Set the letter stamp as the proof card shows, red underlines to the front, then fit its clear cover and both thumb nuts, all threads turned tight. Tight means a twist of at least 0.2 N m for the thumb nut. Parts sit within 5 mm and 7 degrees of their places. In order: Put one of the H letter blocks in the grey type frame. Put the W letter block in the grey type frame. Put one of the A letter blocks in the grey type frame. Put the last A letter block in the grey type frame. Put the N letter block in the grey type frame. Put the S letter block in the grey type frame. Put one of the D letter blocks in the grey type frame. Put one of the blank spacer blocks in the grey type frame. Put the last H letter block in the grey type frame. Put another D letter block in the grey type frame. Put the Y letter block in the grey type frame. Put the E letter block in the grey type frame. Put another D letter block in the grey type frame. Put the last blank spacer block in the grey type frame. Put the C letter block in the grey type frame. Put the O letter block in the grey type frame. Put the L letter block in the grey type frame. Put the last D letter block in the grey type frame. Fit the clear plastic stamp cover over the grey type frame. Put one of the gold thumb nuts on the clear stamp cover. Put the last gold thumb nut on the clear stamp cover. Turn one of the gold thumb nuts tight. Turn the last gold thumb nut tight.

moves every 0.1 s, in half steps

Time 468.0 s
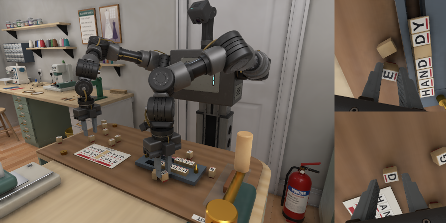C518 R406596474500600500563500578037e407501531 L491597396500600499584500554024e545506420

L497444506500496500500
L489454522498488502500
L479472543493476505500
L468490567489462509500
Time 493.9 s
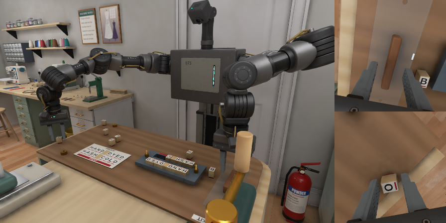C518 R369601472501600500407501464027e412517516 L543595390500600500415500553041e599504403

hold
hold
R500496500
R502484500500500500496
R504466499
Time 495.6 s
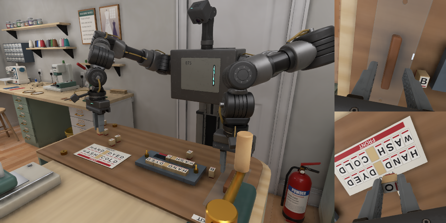C518 R428582450496600494432502574024e420496512 L543594390500600500415500553041e599504403

R631502453492578497500e559492438
R629504453491578495500e564498435
R631504453491578495500e574500432
R629506453491576495500e580500433
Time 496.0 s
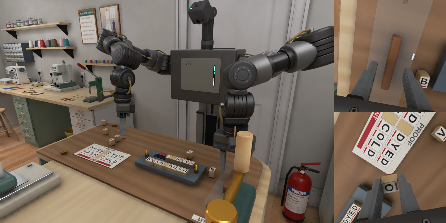C518 R454583440494599491480508598024e433496499 L543595390500600500415500553041e599504403

R631506451491576493500e588506432
R629512453491576493500e597504437
R620526458491570493500e593518442
R602538463491560495500e582534449
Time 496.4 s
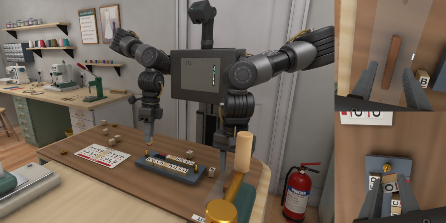C518 R477585431493599489526513596024e452497486 L543595390500600500415500553041e599504403

R571538475493544495500e554538465
R544530484496528497500
R519514493498514498500
hold
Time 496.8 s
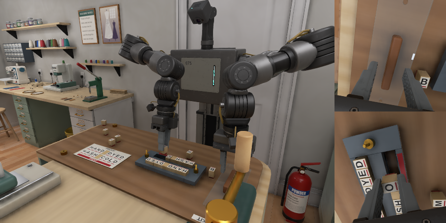C518 R491592426492599487553515584024e461503480 L543595390500600500415500553041e599504403

hold
hold
hold
R498504500
R498508500
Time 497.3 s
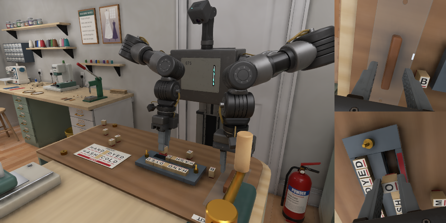C518 R491592426492599487553515584024e461503480 L543595390500600500415500553041e599504403

R500510502498498500500
R500512502
R500512502
R498512500
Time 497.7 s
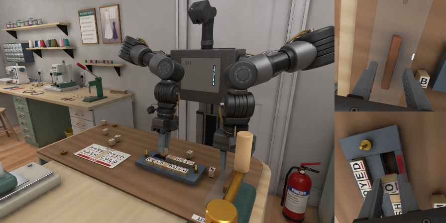C518 R491594427492599486552516584024e460505480 L543595390500600500415500553041e599504403

R500510500
R500512500
R500510502
R500510502
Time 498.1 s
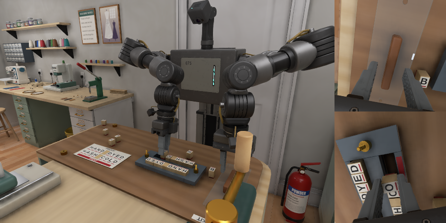C518 R491597427492599486552516584024e460506480 L543595390500600500415500553041e599504403

R502506504
R502506504
R504506499504500498500
R504508498509500495500
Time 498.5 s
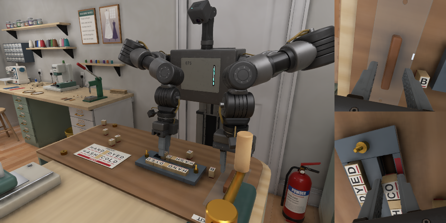C518 R491598427492599487552515584024e460507479 L543595390500600500415500553041e599504403

R504508498513500492500
R502508498515500490500
R502508498513500492500
R500506498509500495513
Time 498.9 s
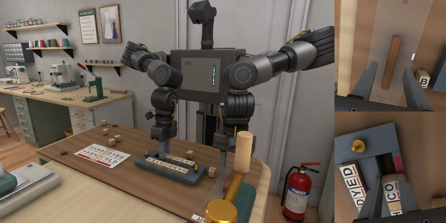C518 R492600426498600497553504585024e462510478 L543595390500600500415500553041e599504403

R500504498506500497500
hold
hold
hold
hold
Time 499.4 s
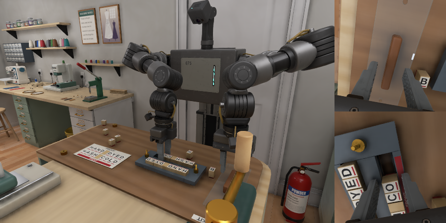C518 R492600426500600499553501585037e464511477 L543595390500600500415500553041e599504403

R497484504500500500495
R489470509500502500500
R469452524500504500500
R449448545500506500500e440438538
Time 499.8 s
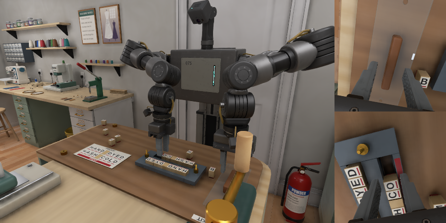C518 R489595428499600499554501584032e460507479 L543595390500600500415500553041e599504403

R424456564500510500500e418440551
R410474580502512500500e399462561
R402490583502514498500e392484568
R400496584502514498500
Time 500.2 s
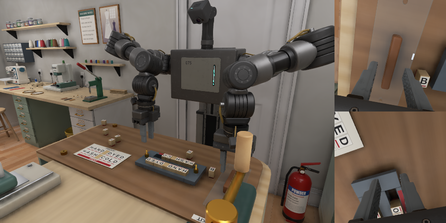C518 R475589440499600499559501581032e441498492 L543594390500600500415500553041e599504403

R400500586502514500500
R404502585502514500500
R402504585502514500500
R406508581502512500500e425502588
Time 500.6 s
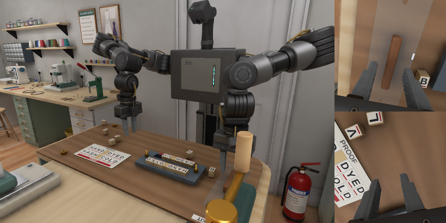C518 R452589460500600499568500573032e422498509 L543595390500600500415500553041e599504403

R415520574502512500500e438508579
R429530562500510500500e452516565
R449528543500506500500
R469522528502504500500
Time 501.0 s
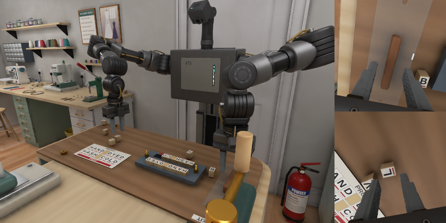C518 R437594473500600499573500569032e411501523 L543595390500600500415500553041e599504403

R487512512
hold
hold
R500498500
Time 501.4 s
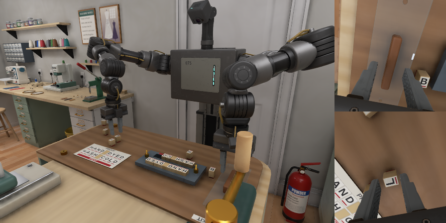C518 R436596474501600500573499568032e410502524 L543595390500600500415500553041e599504403

hold
hold
R500512500500498502500
R500522500498496502500
R500526500500496500500
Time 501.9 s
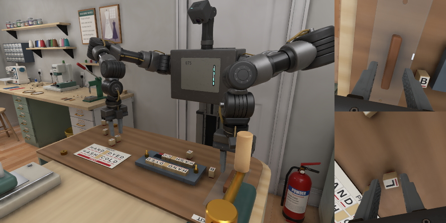C518 R436598474500600500572500569032e410503523 L543595390500600500415500553041e599504403

R500522500
R502514500
R502506500498500500489
hold
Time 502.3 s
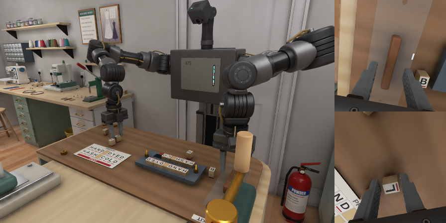C518 R436601474500600500572500570032e410506523 L543595390500600500415500553041e599504403

hold
hold
R498498500
R500486500500500500496
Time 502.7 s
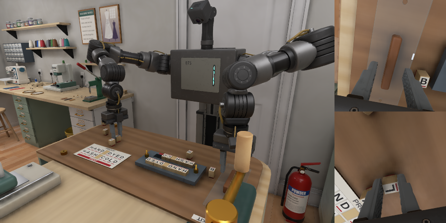C518 R436601474500600500572500570024e410506523 L543595390500600500415500553041e599504403

R502470500
R511444493500498500500
R524428481500496502500
R549430457496494502500e540448465
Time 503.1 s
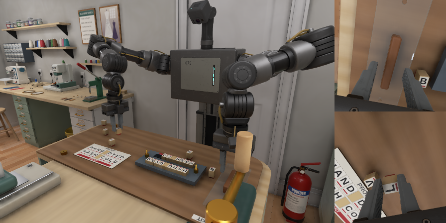C518 R439589471499600499571501571024e412499523 L543594390500600500415500553041e599504403

R573452438495490505500
R589472422495488505500
R596488415493486505500
R600498412493486505500
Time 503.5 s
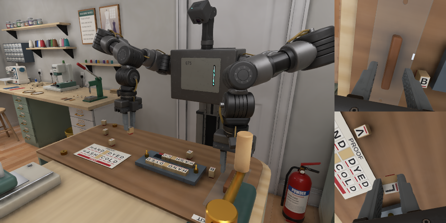C518 R457584456496600495564506576024e424494508 L543595390500600500415500553041e599504403

R600500414493486505500e590496416
R602502414493486505500e598498419
R596510417493488505500e596508429
R589526424493488505500e591522436
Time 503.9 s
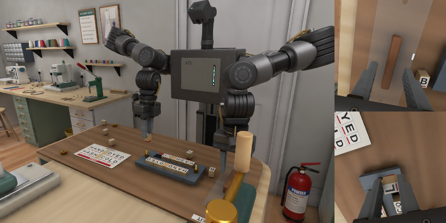C518 R477585438493599490557512582024e443494492 L543595390500600500415500553041e599504403

R572538436493490505500
R552536453494492503500
R531526474
R513512488498498500500
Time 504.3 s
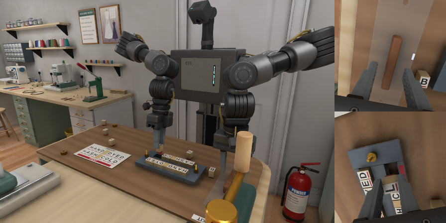C518 R487592430492599487553515584024e456500483 L543595390500600500415500553041e599504403

hold
R498500500
hold
hold
R500502500
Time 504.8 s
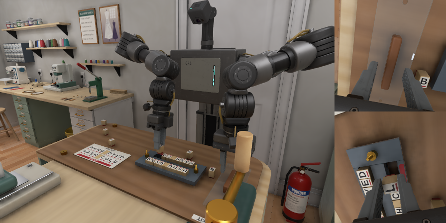C518 R487592429492599487552516584024e456500483 L543595390500600500415500553041e599504403

R498508500
R498512500502500500500
R498512500
R500510500
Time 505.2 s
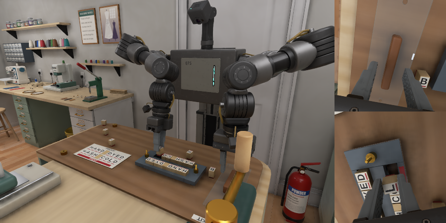C518 R486594429492599488552515584024e457502482 L543595390500600500415500553041e599504403

R500510502
R502512502
R500512502
R500512500
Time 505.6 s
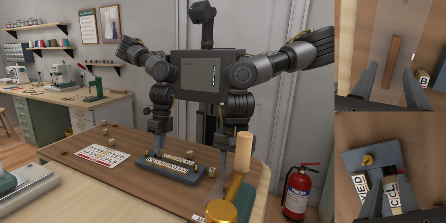C518 R486596429492599488552515584024e456504482 L543595390500600500415500553041e599504403

R500508502
R502504504
R502504502502500498500
R502506500505500495500
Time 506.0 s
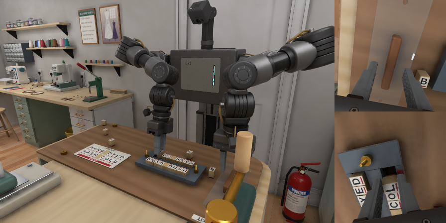C518 R487598430493599488552514584024e456505482 L543595390500600500415500553041e599504403

R504508498511500493500
R504508498515500492500
R503508496515500492500
R502508498511500493500
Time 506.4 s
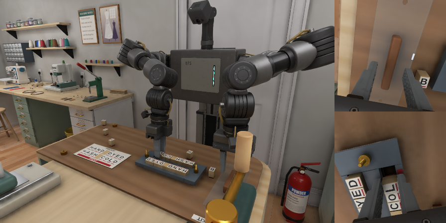C518 R487599429498600497553504585024e459507480 L543595390500600500415500553041e599504403

R500506498509500495513
hold
hold
hold
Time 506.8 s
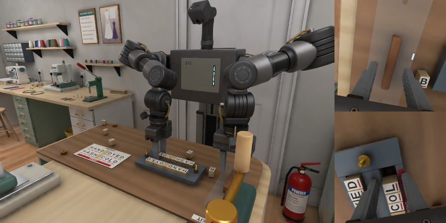C518 R487600429500600501553499585037e460509479 L543595390500600500415500553041e599504403

hold
hold
R498486500
R497470504500502500500
R484454520500508500500
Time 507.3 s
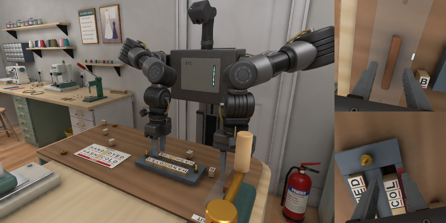C518 R487596429500600501554499584037e460507480 L543595390500600500415500553041e599504403

R469448540500514500500
R444458566500522500500e416462549
R426476586500530500500e397468564
R414488600500536500500e395466576
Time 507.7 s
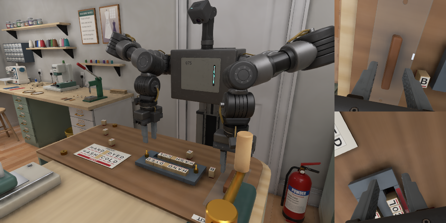C518 R475589443500600500567500574037e445500489 L543595390500600500415500553041e599504403

R413492604500536500500e398472584
R413492606502538500500e401482590
R415496606502538500500e403494595
R413498606502538500500e412498600
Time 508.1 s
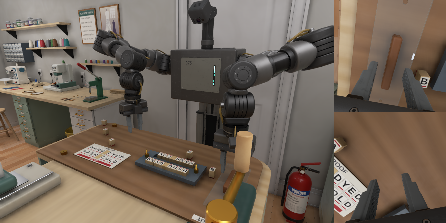C518 R458588464500600500584500554037e425496507 L543595390500600500415500553041e599504403

R413498604500536500500e419500607
R413498606502536500500e426504612
R413500606502536500500e433508618
R415502606502536500500e441512623
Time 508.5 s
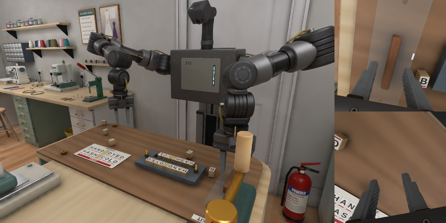C518 R440587485501600500595499531037e409496530 L543594390500600500415500553041e599504403

R415504604500538500500e452516625
R413506604500538502500e458520630
R414506602500536500500e470524629
R414508602502536500500e479522632
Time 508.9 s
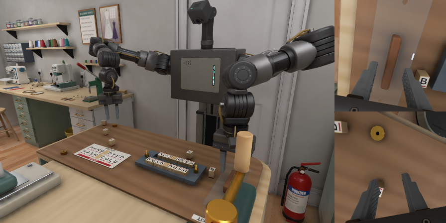C518 R425588504500600500600500508037e401500557 L543595390500600500415500553041e599504403

R416510602502536500500e492516624
R423520593500532502500e498526609
R435530577500528502500e499536589
R453532557500520502500
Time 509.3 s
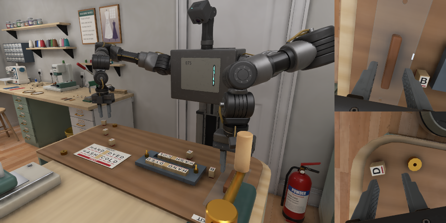C518 R408593524501600500599499483037e399506580 L543594390500600500415500553041e599504403

R470524534500512502500
R486512516
R497502504502502500500
hold
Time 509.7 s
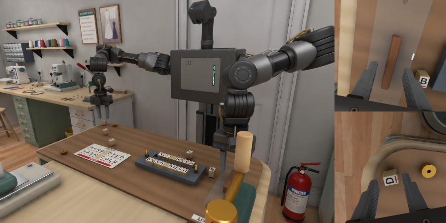C518 R405596528500600500598500480037e400510585 L543595390500600500415500553041e599504403

hold
hold
R500512498
R500522498
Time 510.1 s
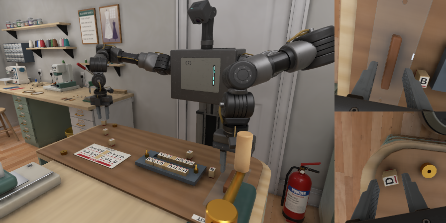C518 R405597527500600500598500480037e399510585 L543594390500600500415500553041e599504403

R500526500
R500520500
R500514500
R500506500498500500484
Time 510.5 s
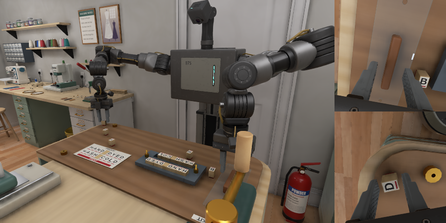C518 R405601527500600500598500480037e399512584 L543595390500600500415500553041e599504403

hold
hold
hold
R500498500
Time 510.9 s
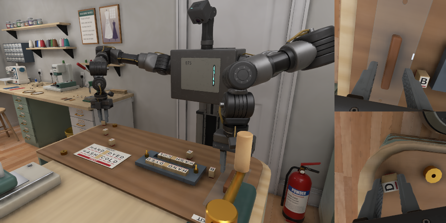C518 R405601527500600500598500480024e399512584 L543595390500600500415500553041e599504403

R500486500
R502468498500500502496
R511442489500496502500
R523424475500490500500e506454481
